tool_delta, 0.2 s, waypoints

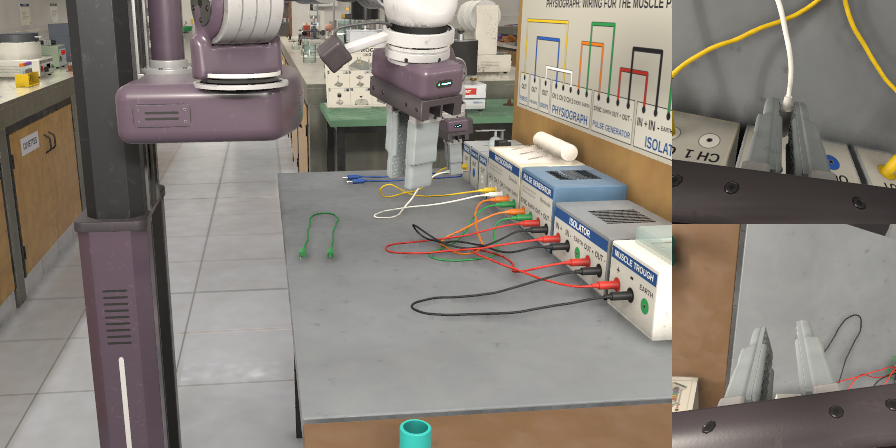R 76 169 795, -3 98 19, -48 -18 86, 24. L 273 369 1748, 10 100 2, -15 -1 99, 11. Base. Camera 1217, 0 28 96, 100 1 0

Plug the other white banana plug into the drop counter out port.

R501500500 L487499515501498507489 B501501500
